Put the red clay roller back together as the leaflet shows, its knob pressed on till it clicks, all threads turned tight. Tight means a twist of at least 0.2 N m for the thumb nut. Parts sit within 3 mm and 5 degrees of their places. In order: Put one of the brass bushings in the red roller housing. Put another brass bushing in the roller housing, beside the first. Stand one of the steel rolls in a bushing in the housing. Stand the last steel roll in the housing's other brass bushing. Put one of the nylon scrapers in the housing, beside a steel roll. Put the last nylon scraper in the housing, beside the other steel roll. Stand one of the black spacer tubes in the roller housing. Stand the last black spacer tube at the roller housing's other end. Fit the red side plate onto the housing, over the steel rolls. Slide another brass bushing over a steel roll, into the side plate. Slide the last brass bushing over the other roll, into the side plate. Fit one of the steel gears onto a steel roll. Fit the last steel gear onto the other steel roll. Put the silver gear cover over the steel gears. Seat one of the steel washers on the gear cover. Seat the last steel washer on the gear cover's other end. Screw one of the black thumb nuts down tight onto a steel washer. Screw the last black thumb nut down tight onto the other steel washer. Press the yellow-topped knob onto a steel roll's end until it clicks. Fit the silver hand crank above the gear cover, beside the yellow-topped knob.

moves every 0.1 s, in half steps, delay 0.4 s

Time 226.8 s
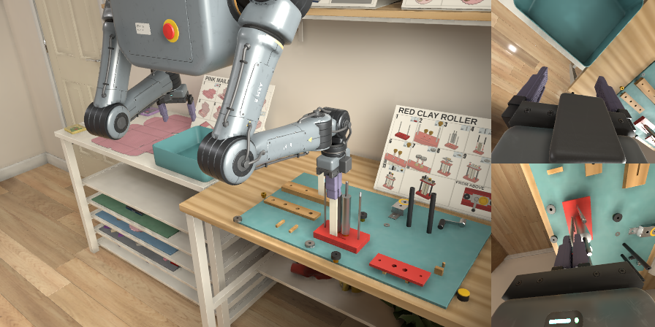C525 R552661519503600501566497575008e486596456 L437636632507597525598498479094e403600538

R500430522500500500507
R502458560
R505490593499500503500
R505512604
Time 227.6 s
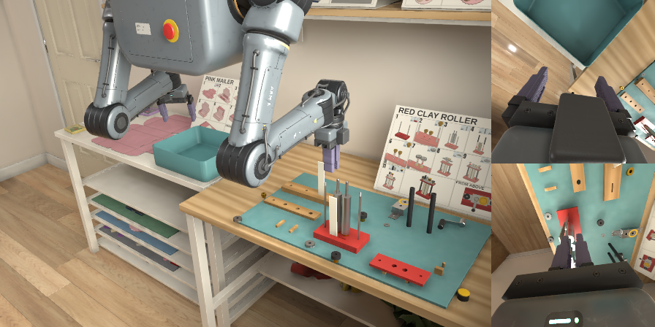C525 R553646534502600501566498575015e494601461 L437636632507597525598498479094e403600538

R504522605
R504520601
R503520579
R502522549
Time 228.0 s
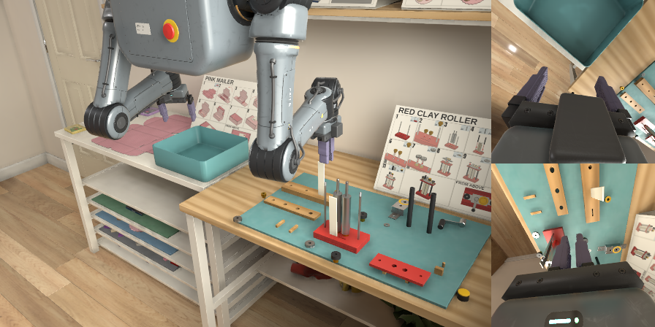C525 R554651557501600500566499575015e510608475 L437636632507596525598498479094e403600538

R499518522501498502500
R499508507
hold
hold
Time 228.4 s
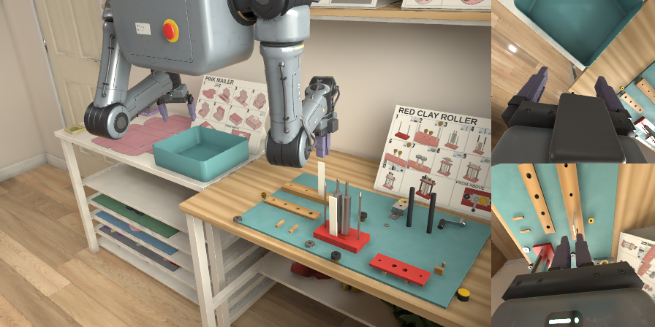C525 R555656577501600500566500575015e520608492 L437636632507596525598498479094e403600538

hold
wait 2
R498512496501500497500
R496524495505502496500
R496528495
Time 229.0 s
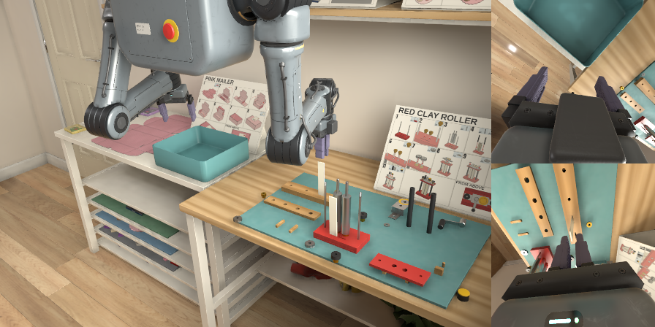C525 R555657579500600500566500575015e520608495 L437636632507597525598498479094e403600538

R497524499
R500514500
hold
hold
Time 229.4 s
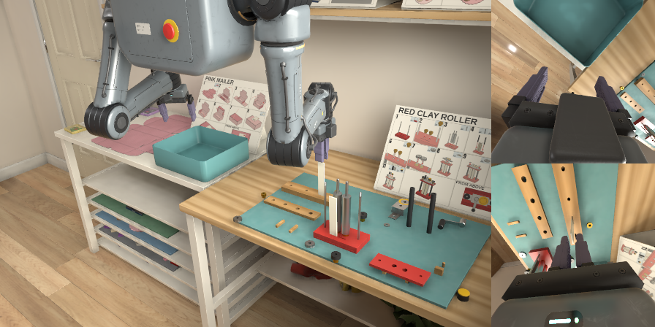C525 R554661578502600502566498575015e521608493 L437636632507597525598498479094e403600538

R500500500500500500485
hold
hold
hold
hold
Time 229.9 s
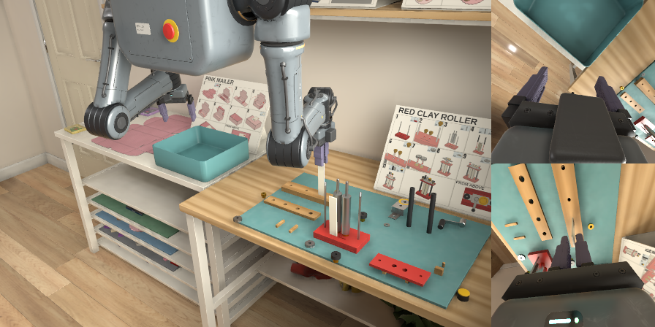C525 R554663578502600502566497575015e520608492 L437636632507597525598498479094e403600538

hold
hold
hold
hold
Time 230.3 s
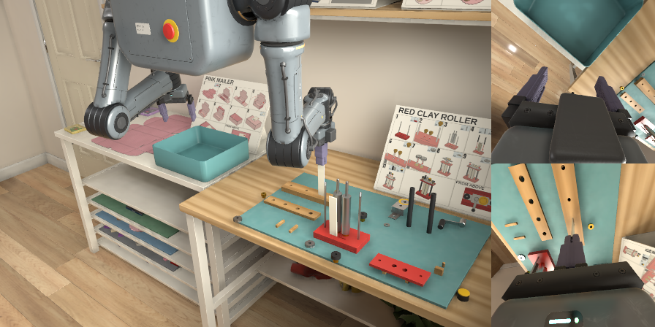C525 R554663578502600502566497575002e520608492 L437636632507597525598498479094e403600538

R501500502
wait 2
R500486500e510500498
R500472500
R498460496
R496454491
R487460464
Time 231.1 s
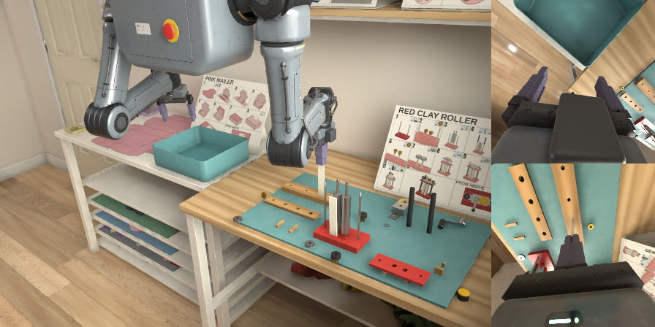C525 R554663578502600502566498575002e521608492 L437636632507597525598498479094e403600538

R476470434
R467486412
R460498406
R455502406
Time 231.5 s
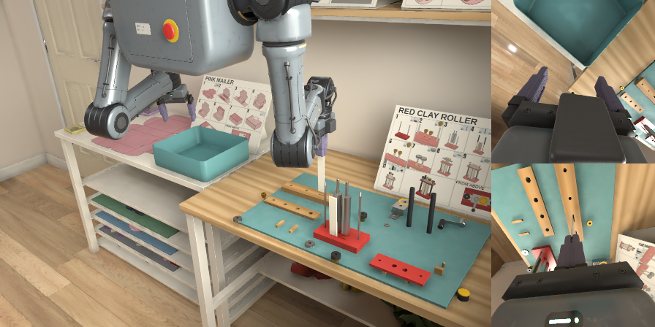C525 R553654576502600502566497575002e523608491 L437636632507597525598498479094e403600538

R454504409
R456506408e471468401
R464504405e467460401
R480504402e456454408
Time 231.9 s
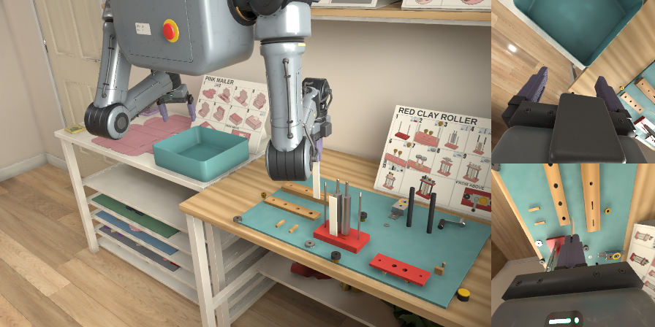C525 R546651557502600502566497575002e519608473 L437636632507597525598498479094e403600538

R499504400
R520504404
R537504408
R552506413
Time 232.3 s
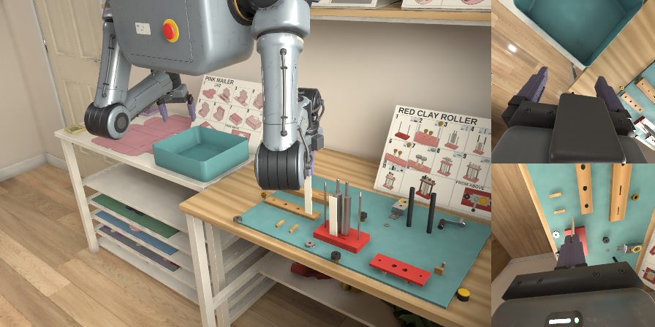C525 R537652536502600502566497575002e512601451 L437636632507597525598498479094e403600538

R559506420499500498500
R560504448
R559504481e507528551
R548502521e557536506
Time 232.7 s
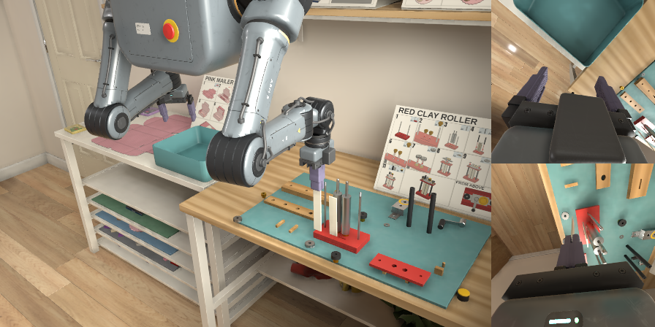C525 R542653515501600502566498575002e491591441 L437636632507597525598498479094e404600538

R531502548
R514512542
R506520524
R500514511
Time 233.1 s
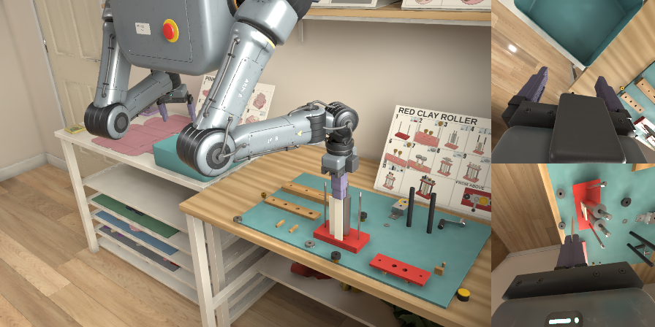C525 R555654507502600502566497575002e476592459 L437636632507596525598498479094e403600538

R500504504
hold
hold
hold
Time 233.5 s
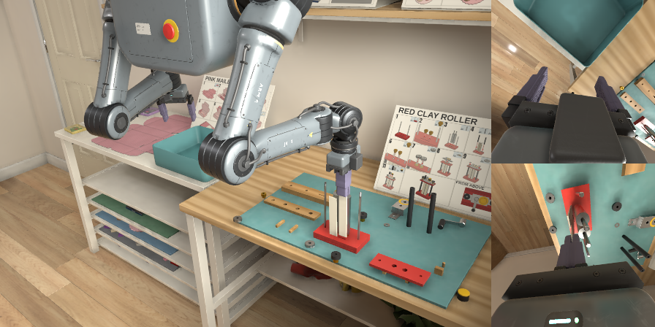C525 R558657514502600502566498575002e486597457 L437636632507597525598498479094e403600538

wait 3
R498502501
R498506501
R500510500
R500510500
R500508500
R500508500
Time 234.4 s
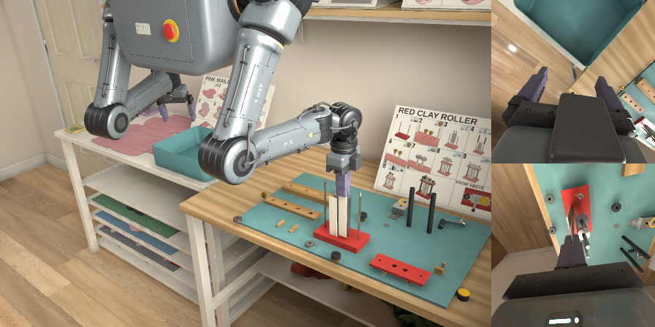C525 R558657514502600502566497575002e486597458 L437636632507597525598498479094e403600538

R500510500
R500508500
hold
hold
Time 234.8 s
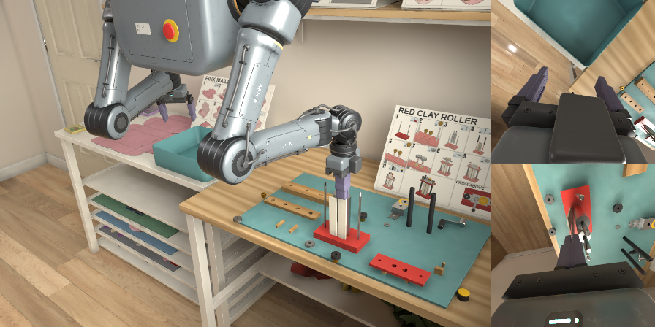C525 R557659514502600502566497575002e486597459 L437636632507597525598498479094e403600538

hold
R500500500500500500510
R500500500500500500507
hold
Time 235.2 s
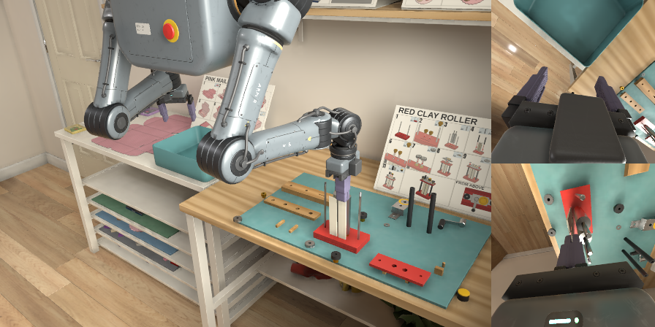C525 R557660514502600502566497575002e485597459 L437636632507597525598498479094e403600538

hold
R494498496
R483496490498500501500
R472500486497500503500
R470506487497500503500
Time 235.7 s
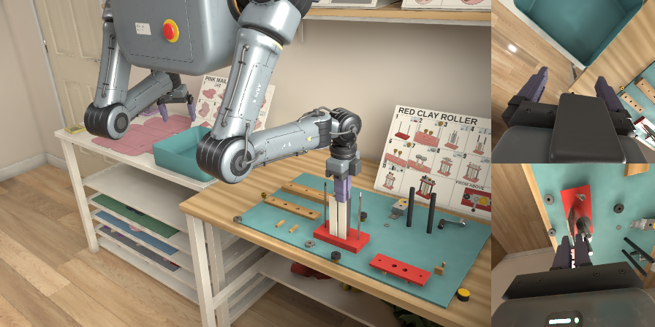C525 R557660514502600502566497575012e485597459 L437636632507597525598498479094e403600538

R480510498
R494512507
R505508513
R507504512
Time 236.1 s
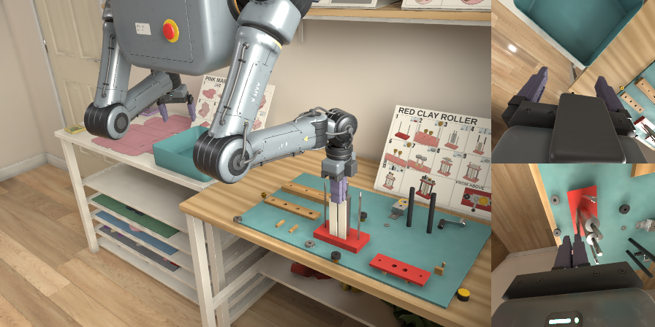C525 R553660512500600501566499575008e484596456 L437636632507597525598498479094e403600538

R506502508
R505500507
R507498506
hold
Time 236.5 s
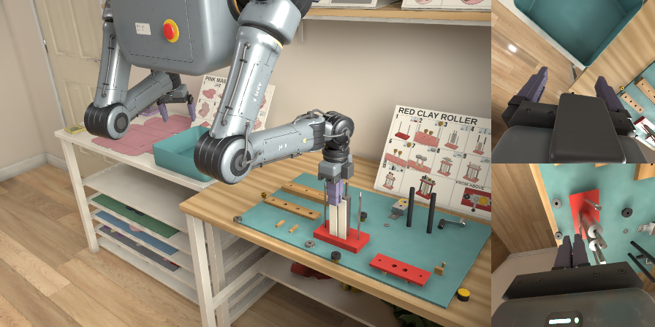C525 R552662514500600500566500575008e484595455 L437636632507597525598498479094e403600538

hold
hold
R498486501
R500466500
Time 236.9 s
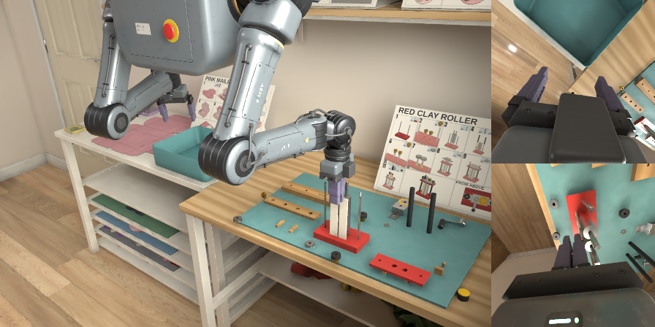C525 R554662515500600500566500575008e486596456 L437636632507597525598498479094e403600538

R502442499
R503422501
R512412503500498500500
R527418508498494501522
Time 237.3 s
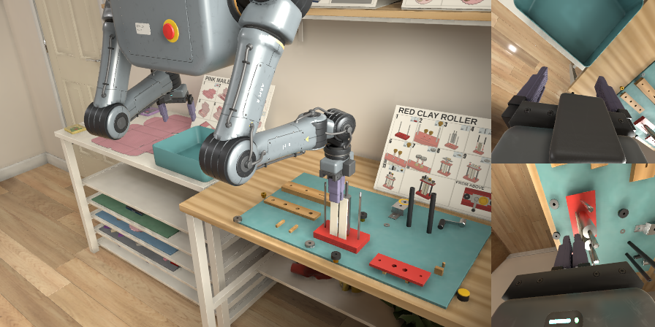C525 R553660515500600500566500575008e487596455 L437636632507597525598498479094e403600538

R560462518498492501500
R592508526500492500500
R603530532501494502500
R602532530500492500500
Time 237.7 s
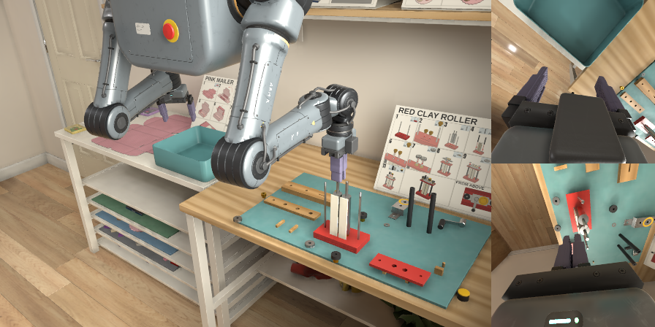C525 R555643515501600500565499576008e493596450 L437636632507597525598498479094e403600538

R604532530500492500500
R603532528500492500500
R604530530499492498500
R601532528499492498500
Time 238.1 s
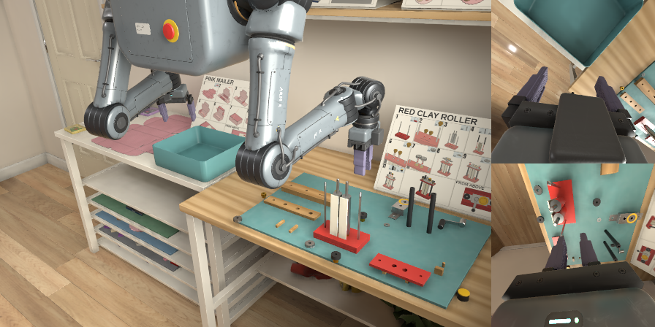C525 R575644521500600500561500579030e504604463 L437636632507596525598498479094e403600538

R596536526499492498500
R582540524501494497500
R551540513501496497500
R519536505499496498500
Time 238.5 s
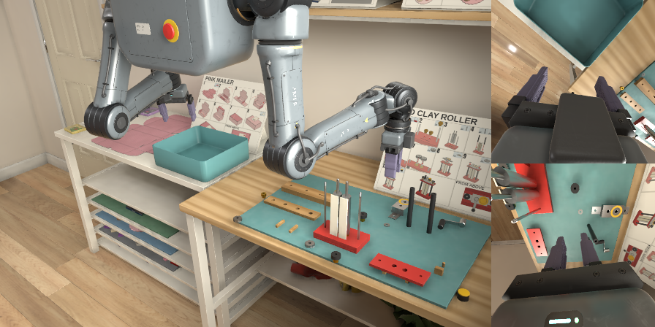C525 R597651528499600500556500583030e519608480 L437636632507596525598498479094e403600538

R502524499
hold
hold
hold
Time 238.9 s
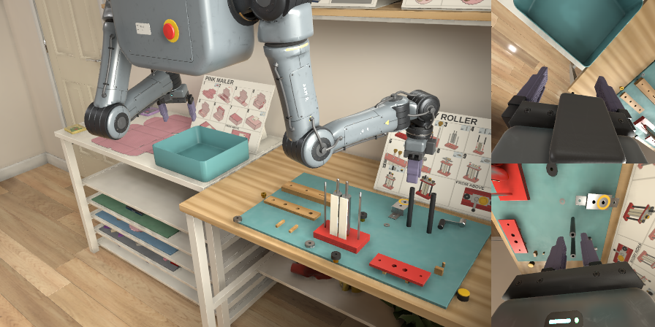C525 R612660532499600500552500585030e531608491 L437636632507596525598498479094e403600538

hold
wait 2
R500510500
R497522499
R497530499
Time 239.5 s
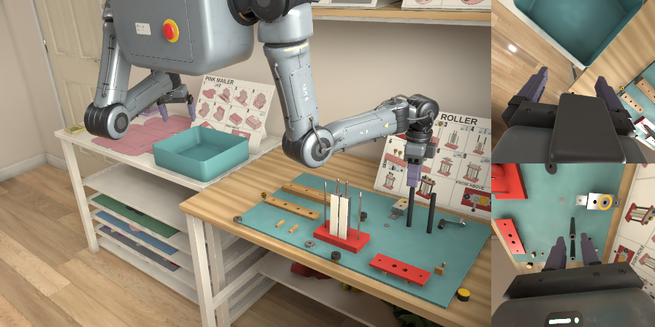C525 R612662532500600500552500586030e531608491 L437636632507597525598498479094e403600538

R499532498
R500532500
R500532500
R498534501
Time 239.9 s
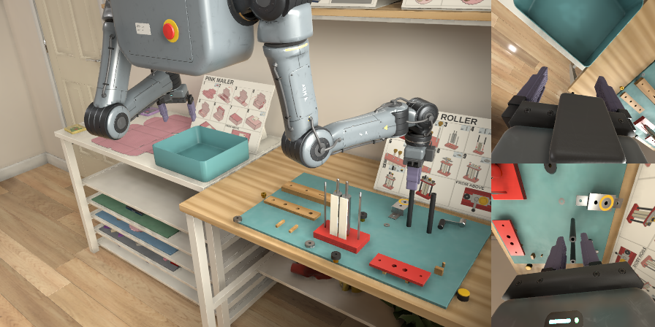C525 R611665531500600500552500586030e531608492 L437636632507597525598498479094e403600538

R500534500
R500528500
R500522500
R500512500
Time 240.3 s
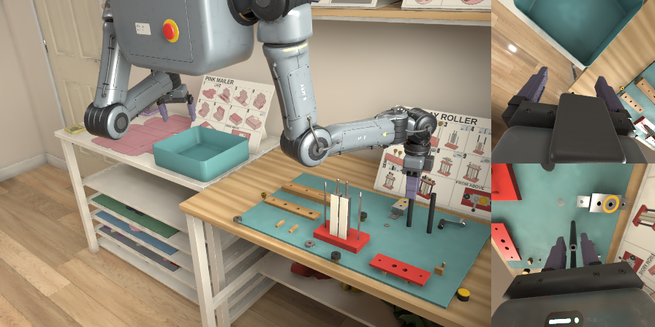C525 R611672531500600500552500586030e530608493 L437636632507597525598498479094e403600538

R501504502
hold
R500500500500500500470
hold
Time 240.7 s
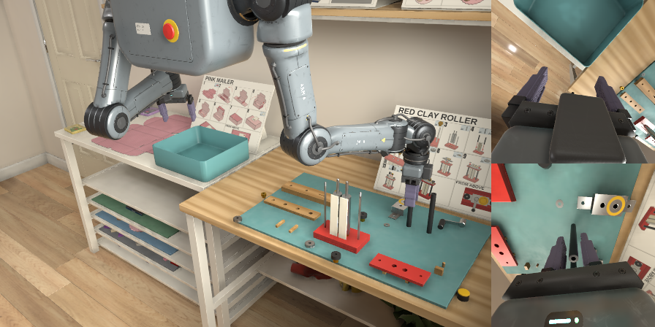C525 R611678531500600500552500586030e530607495 L437636632507597525598498479094e403600538

hold
hold
hold
hold
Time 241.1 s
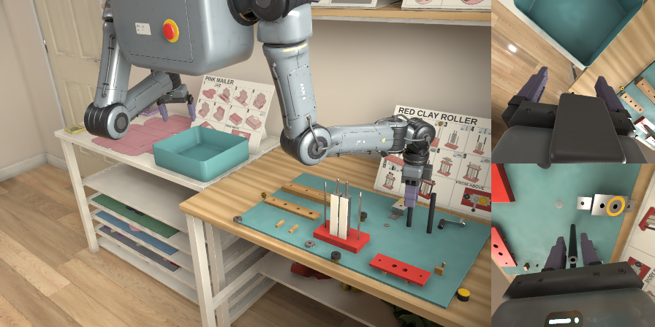C525 R611678531500600500552500586030e530607495 L437636632507597525598498479094e403600538

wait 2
R500486500
R500470500
R499458498
R491450495500498500500
R468444486500496500500
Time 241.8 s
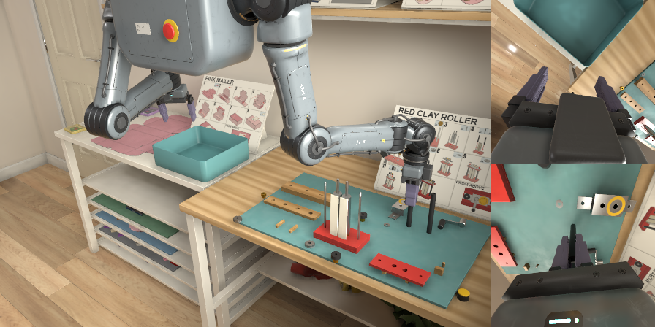C525 R611678531500600500552500586013e530607495 L437636632507597525598498479094e403600538

R443438474501494502500
R427436466501492502500
R424432465500490500500
R422432466498492501500e441496449
